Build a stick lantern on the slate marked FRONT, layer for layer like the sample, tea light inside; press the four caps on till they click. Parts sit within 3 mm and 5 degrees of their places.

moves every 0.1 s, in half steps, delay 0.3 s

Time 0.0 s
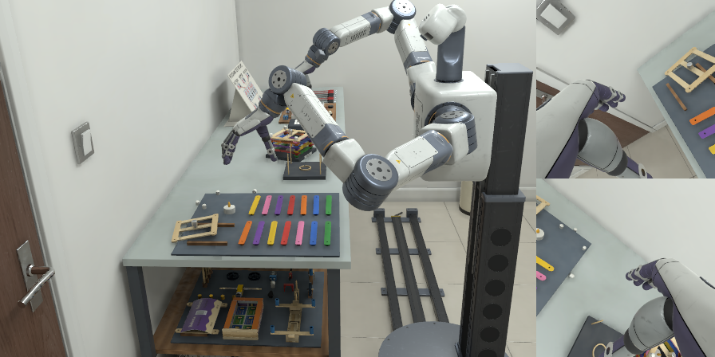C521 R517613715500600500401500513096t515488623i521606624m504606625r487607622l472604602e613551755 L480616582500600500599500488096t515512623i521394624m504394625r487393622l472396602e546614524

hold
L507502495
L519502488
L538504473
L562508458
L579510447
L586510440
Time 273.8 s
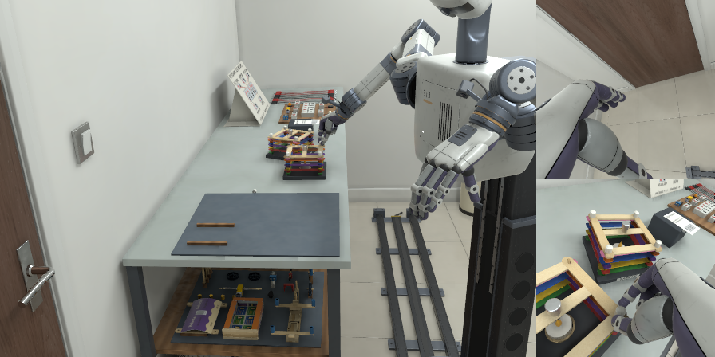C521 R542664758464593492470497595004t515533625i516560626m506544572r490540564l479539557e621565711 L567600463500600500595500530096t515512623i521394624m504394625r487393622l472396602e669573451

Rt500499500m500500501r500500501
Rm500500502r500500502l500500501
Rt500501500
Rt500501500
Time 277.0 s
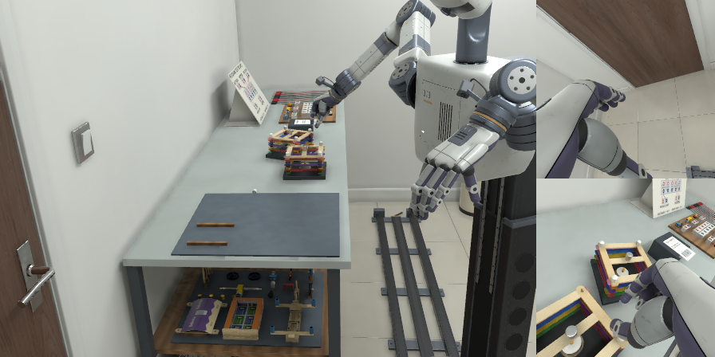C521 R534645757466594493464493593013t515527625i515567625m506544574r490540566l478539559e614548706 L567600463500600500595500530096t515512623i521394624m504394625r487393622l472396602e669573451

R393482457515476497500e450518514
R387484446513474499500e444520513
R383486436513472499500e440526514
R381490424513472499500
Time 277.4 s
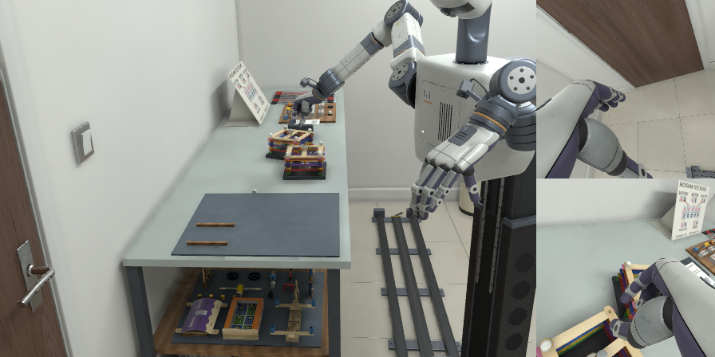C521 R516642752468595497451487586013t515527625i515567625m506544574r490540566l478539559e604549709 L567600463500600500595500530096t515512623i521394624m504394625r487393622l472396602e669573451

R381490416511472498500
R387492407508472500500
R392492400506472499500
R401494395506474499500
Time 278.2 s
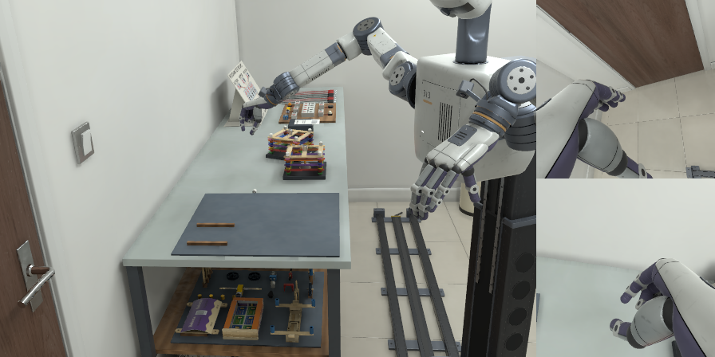C521 R470638719472596499422478559013t515527625i515567625m506544574r490540566l478539559e579563713 L567600463500600500595500530096t515512623i521394624m504394625r487393622l472396602e669573451

R457498415493482496500e462572494
R466498427491482496500e471576494
R476494440488484498500e477574491 Le504496501
R486500452487484495500e486576491
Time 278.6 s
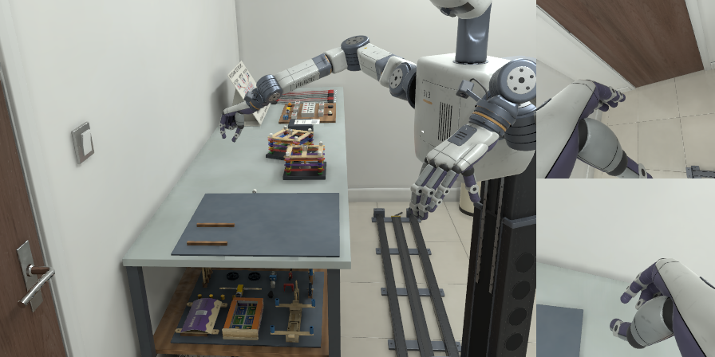C521 R456637699474596493413480545013t515527625i515567625m506544574r490540566l478539559e568577713 L567600463500600500595500530096t515512623i521394624m504394625r487393622l472396602e668574451

R496504469487486493500e490580488
R502502480487488495500e499578487
R511506494485490495500e507574487
R517510506485492495500e513572486
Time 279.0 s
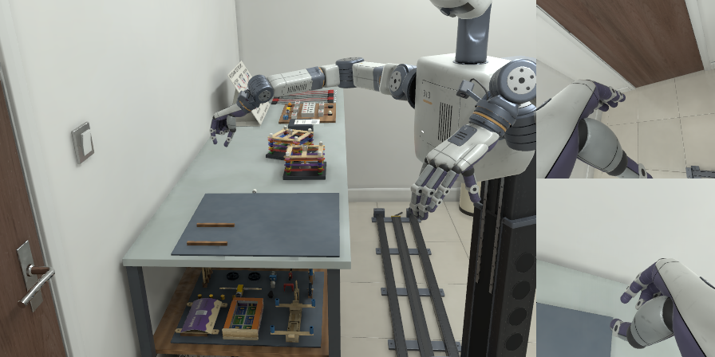C521 R451637685479596483408486536013t515527625i515567625m506544574r490540566l478539559e563592711 L567600463500600500595500530096t515512623i521394624m504394625r487393622l472396602e669574451

R523512515484492497500e517570485
R528514522484492497500e521564486
R533518529484494497500e524560485
R533518536486494497500e526554485
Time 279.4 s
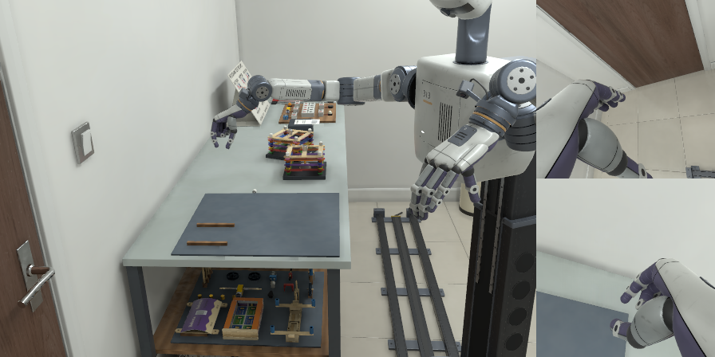C521 R453638683485595472405493530013t515527625i515567625m506544574r490540566l478539559e564608708 L567600463500600500595500530096t515512623i521394624m504394625r487393622l472396602e669573451

R537518538488496499500e528548485
R537518538490496500500e527542487
R539518539492498500500e527538487
R538518535492498500500e525534489
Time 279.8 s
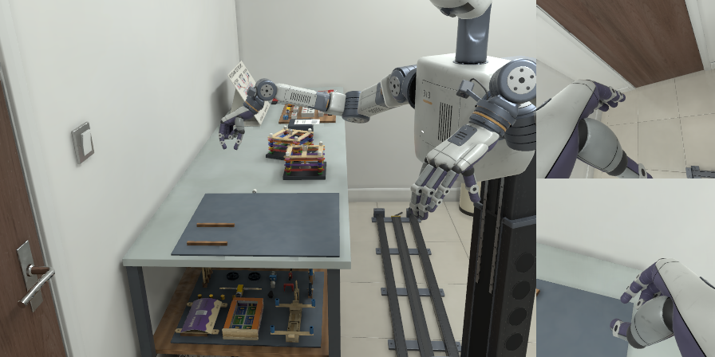C521 R460641688488591461403498526013t515527625i515567625m506544574r490540566l478539559e569620705 L567600463500600500595500530096t515512623i521394624m504394625r487393622l472396602e669573451

R534516532494498501500e525528489
R531516529494498501500e520522490
R528512524e518516494
R523510519496500499500e513514495
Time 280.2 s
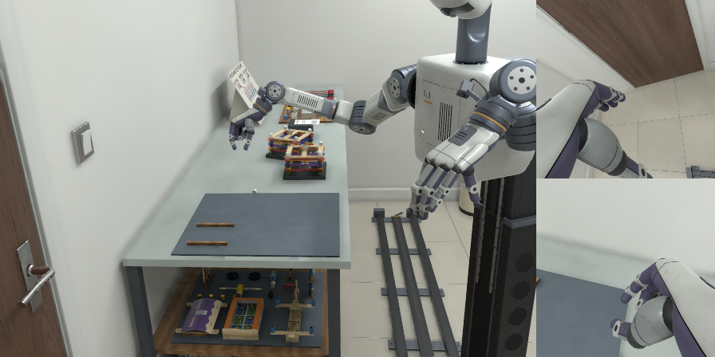C521 R467645695489589455403500524013t515527625i515567625m506544574r490540566l478539559e575629703 L567600463500600500595500530096t515512623i521394624m504394625r487393622l472396602e669573451

R514506513
R507504508
R504502503
hold
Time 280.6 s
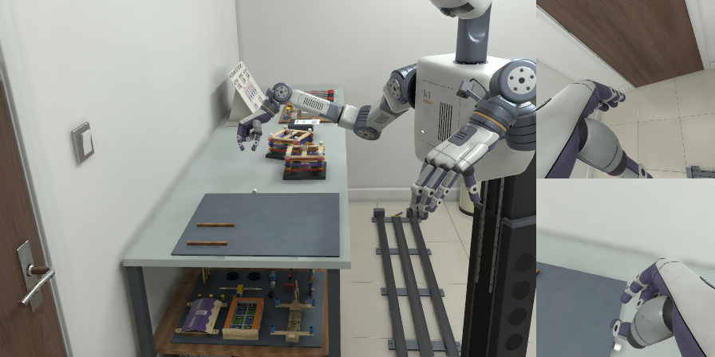C521 R473647700488587452403500523013t515527625i515567625m506544574r490540566l478539559e578633701 L567600463500600500595500530096t515512623i521394624m504394625r487393622l472396602e669573451

hold
R500502500
R500512500
R502528500498500502500
R504554503496500501500
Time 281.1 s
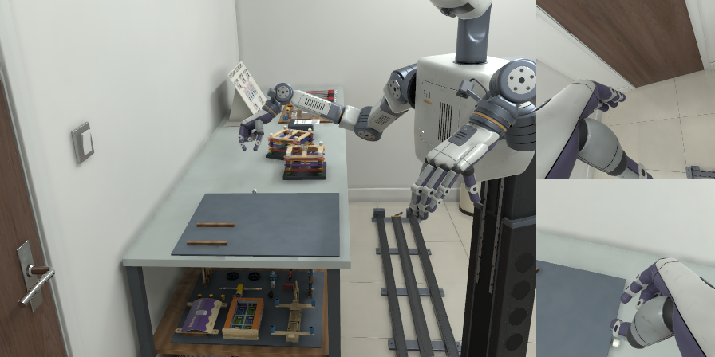C521 R474648701489587451403500523013t515527625i515567625m506544574r490540566l478539559e579633701 L567600463500600500595500530096t515512623i521394624m504394625r487393622l472396602e669573451

R505578505494500501500
R507596506493500503500
R507600506493500503500
R505592505494500501500
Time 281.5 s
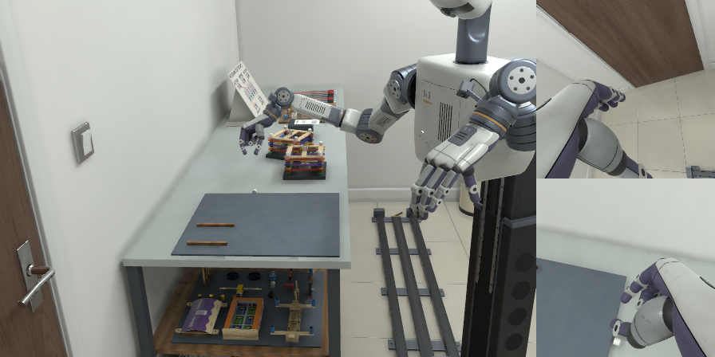C521 R475653701488586450403500523013t515527625i515567625m506544574r490540566l478539559e580636699 L567600463500600500595500530096t515512623i521394624m504394625r487393622l472396602e669573451

R504578503496500501500
R502558500
R502538500
R502518502
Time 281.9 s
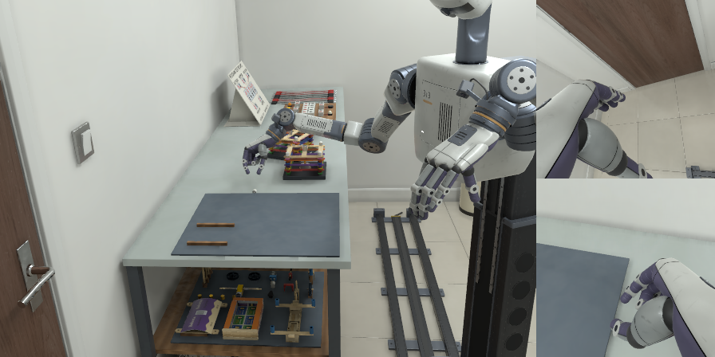C521 R476673702488583446403500523013t515527625i515567625m506544574r490540566l478539559e581642694 L567600463500600500595500530096t515512623i521394624m504394625r487393622l472396602e669573451

hold
R500500500
hold
hold
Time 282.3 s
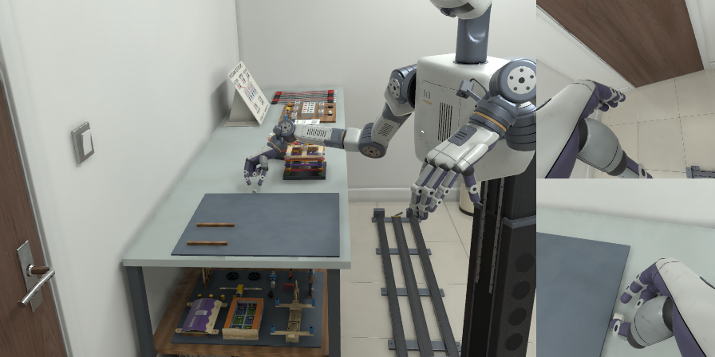C521 R476681703487583445403500523013t515527625i515567625m506544574r490540566l478539559e581645691 L567600463500600500595500530096t515512623i521394624m504394625r487393622l472396602e669573451

R498508498500496500500
R497516495500492500500
R496524497
R498524500
R500522500
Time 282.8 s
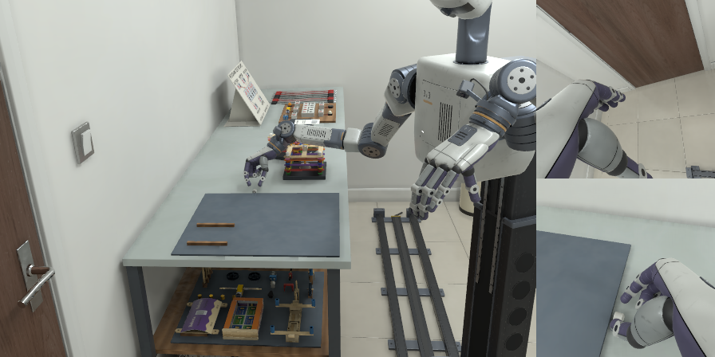C521 R476683702488583445402500521013t515527625i515567625m506544574r490540566l478539559e580645691 L567600463500600500595500530096t515512623i521394624m504394625r487393622l472396602e669573451

R500516500
R500508500
R500504500
hold
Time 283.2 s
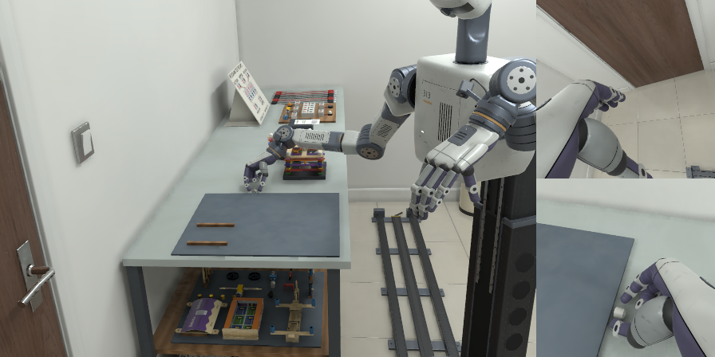C521 R476687702489583445402500519013t515527625i515567625m506544574r490540566l478539559e578646690 L567600463500600500595500530096t515512623i521394624m504394625r487393622l472396602e669573451

Rt500506500i500496500
hold
Ri500496500
Rt499505500i500496500
Rt499505500i500496500
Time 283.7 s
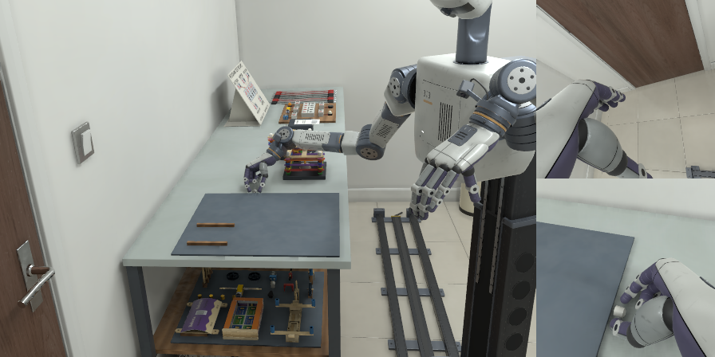C521 R476688702489583445402500519010t516530625i515565625m506544574r490540566l478539559e578646689 L567600463500600500595500530096t515512623i521394624m504394625r487393622l472396602e669573451

Rt499505500i500496500
hold
Rr500500499
Rt499502498m500500499l501500499
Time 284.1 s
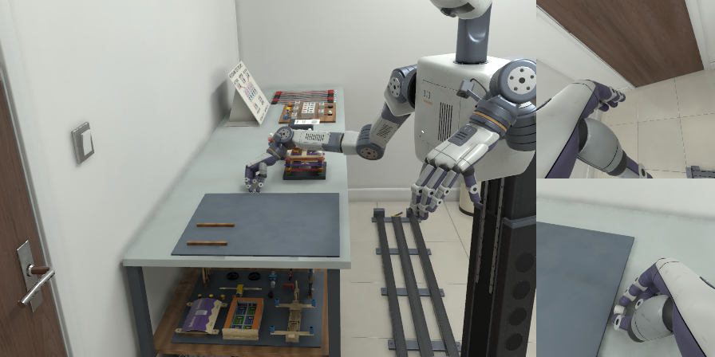C521 R476688702489583445402500519003t516535625i516561625m506544574r490540566l478539559e578646689 L567600463500600500595500530096t515512623i521394624m504394625r487393622l472396602e669573451

Rm500500498r500500498
hold
hold
hold
R500490498
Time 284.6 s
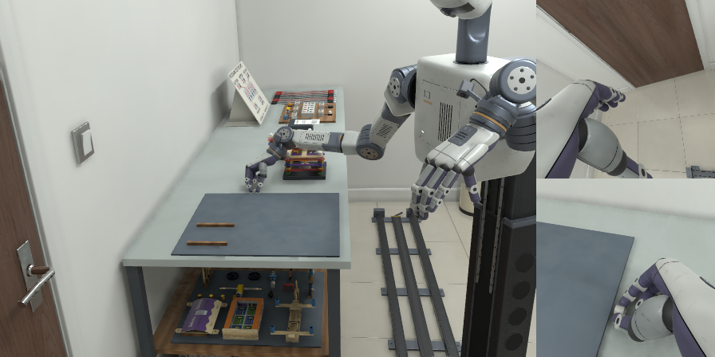C521 R476688702489583445402500519002t516535624i515560626m506544573r490540565l479539559e578646689 L567600463500600500595500530096t515512623i521394624m504394625r487393622l472396602e669573451

R500480498
R499478496509500498500
R497484493517498497500
R499488487528498496500
